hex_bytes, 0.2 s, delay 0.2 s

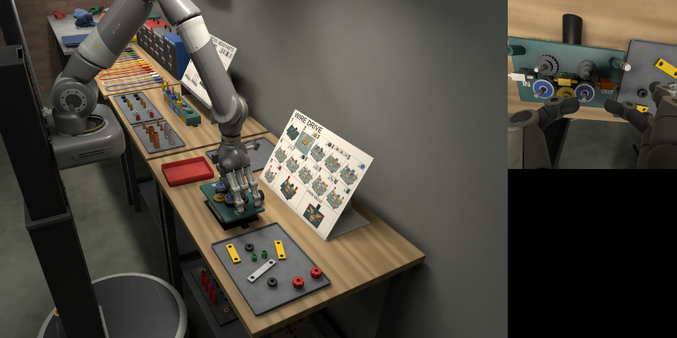R -62 741 1078, 1 100 -2, 52 -2 -85, 38, tips 0 -32 158, 30 102 173, 0 29 161, -30 103 172. Base. Camera 863, 0 52 85, 100 -1 0

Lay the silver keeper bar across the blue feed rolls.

8C8A8482F7FA801BAAC0B80080080080083C7C78007FB7F480083A7DE800800800
